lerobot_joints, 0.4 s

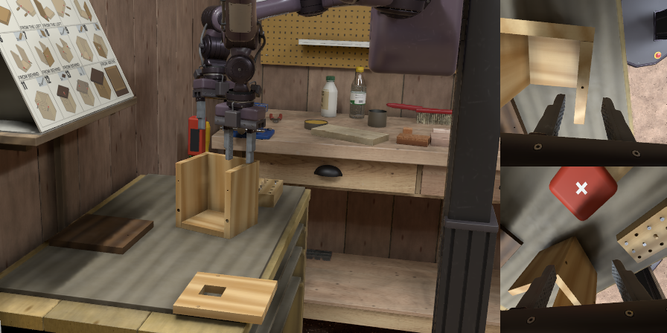R joints 83 31 -97 73 -72 10 -10, 549 -130 230, -7 24 -97, -60 -78 -15, 70. L joints 97 22 -120 104 -61 0 65, 422 74 206, 0 -1 -100, -97 25 0, 45. Torso joints 921. Base. Camera 19 1569 595, 24 -94 -26, -97 -25 2
{"right_j1.pos": 83.4, "right_j2.pos": 30.9, "right_j3.pos": -97.0, "right_j4.pos": 73.4, "right_j5.pos": -71.8, "right_j6.pos": 10.1, "right_j7.pos": -10.1, "right_grip.pos": 64, "left_j1.pos": 96.9, "left_j2.pos": 22.2, "left_j3.pos": -119.9, "left_j4.pos": 104.0, "left_j5.pos": -61.4, "left_j6.pos": -0.3, "left_j7.pos": 65.4, "left_grip.pos": 41, "t1.pos": 920.6, "forward.pos": 0.0, "left.pos": 0.0, "turn_left.pos": 0.0}

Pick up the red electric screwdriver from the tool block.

{"right_j1.pos": 93.7, "right_j2.pos": 27.2, "right_j3.pos": -107.7, "right_j4.pos": 67.3, "right_j5.pos": -73.3, "right_j6.pos": 16.3, "right_j7.pos": -34.4, "right_grip.pos": 64, "left_j1.pos": 96.7, "left_j2.pos": 22.2, "left_j3.pos": -120.1, "left_j4.pos": 103.8, "left_j5.pos": -61.1, "left_j6.pos": -0.4, "left_j7.pos": 65.1, "left_grip.pos": 41, "t1.pos": 921.2, "forward.pos": 0.0, "left.pos": 0.0, "turn_left.pos": 0.0}
